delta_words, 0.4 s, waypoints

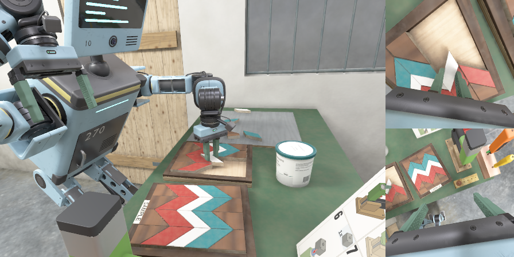R -262 113 446, 26 94 -21, -43 -8 -90, 110. L 40 394 731, -1 100 0, -85 -1 -52, 26. Base. Camera 444, -3 36 93, 100 7 0

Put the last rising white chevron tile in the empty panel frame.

R away 1 tipaway 1 tipleft 1 L left 1 down 4 away 1 cw 1 close 3 B501500500
